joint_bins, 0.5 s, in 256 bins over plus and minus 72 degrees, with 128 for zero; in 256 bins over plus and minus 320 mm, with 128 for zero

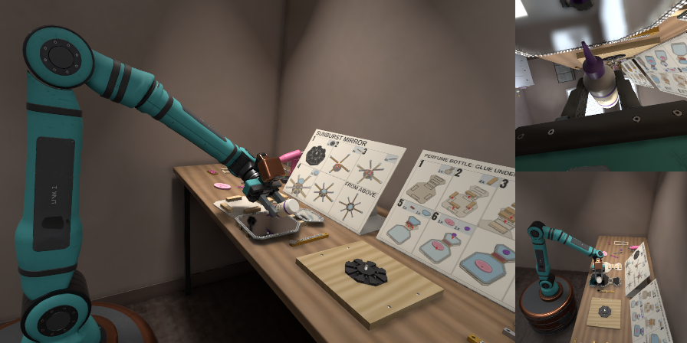R joints 2 2 123 -70 74 122, 606 -218 79, 1 -91 -42, 100 1 0, 39. Base. Camera 68 -783 408, 60 76 -27, 79 -61 6

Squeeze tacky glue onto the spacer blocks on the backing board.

129 130 128 127 127 130 67 128 128 128
